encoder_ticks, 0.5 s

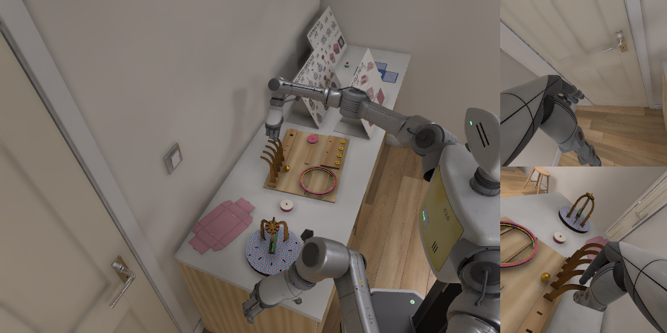R joints 42 66 -24 49 105 -93 -90, 595 -626 172, 2 -1 -100, 26 97 0, 5, tips 16 35 134, 17 66 135, 7 47 80, -11 43 71. L joints 70 72 -50 137 65 -100 92, 569 248 414, 0 0 -100, -96 -29 0, 104, tips 9 10 133, 25 -112 135, 6 -113 135, -11 -113 131. Torso joints 803. Base. Camera 531 625 1310, 11 -68 -73, -99 -8 -7
2527,2801,1771,2605,3244,993,1019,5,16,35,134,17,66,135,7,47,80,-11,43,71,2847,2866,1477,3606,2788,905,3098,104,9,10,133,25,-112,135,6,-113,135,-11,-113,131,803,0,0,2048

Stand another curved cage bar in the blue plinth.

2526,2801,1772,2605,3244,993,1018,0,17,43,134,18,58,136,7,47,80,-11,43,71,2847,2866,1477,3606,2788,905,3098,104,9,10,133,25,-112,135,6,-113,135,-11,-113,131,803,0,0,2048
